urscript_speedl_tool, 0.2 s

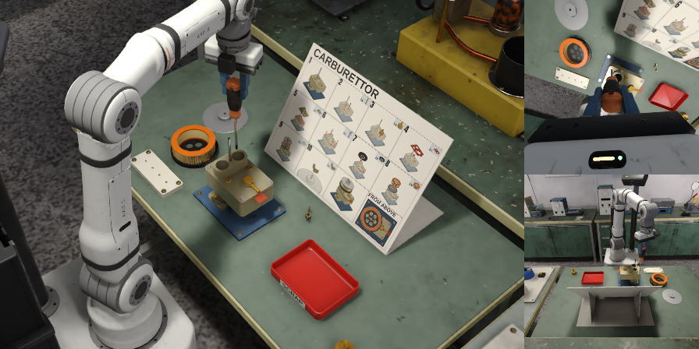R -60 1007 1181, 0 100 0, 92 0 -40, 31. Base. Camera 1292, 0 73 68, 100 0 0

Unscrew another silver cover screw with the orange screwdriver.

speedl(in_tool([-0.005, 0.008, 0.001, 0.01, -0.03, 2.16]), a=5)
rq_move(255)
set_base([0.000, 0.000, 0.00])
